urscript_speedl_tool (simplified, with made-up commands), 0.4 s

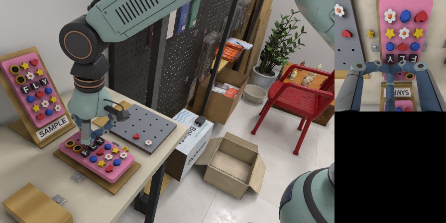R -124 425 418, 0 100 -1, -87 -1 -50, 1, tips 0 -9 130, 8 4 130, -7 4 130. Base. Camera 464, 9 60 79, 99 -15 0

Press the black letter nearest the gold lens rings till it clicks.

speedl(in_tool([0.104, 0.067, -0.014, 0.00, 0.00, 0.00]), a=5)
rq_move(252)
set_thumb([0.000, -0.012, 0.010])
set_index([0.017, 0.010, 0.014])
set_middle([-0.016, 0.010, 0.013])
set_base([0.000, 0.000, 0.000])
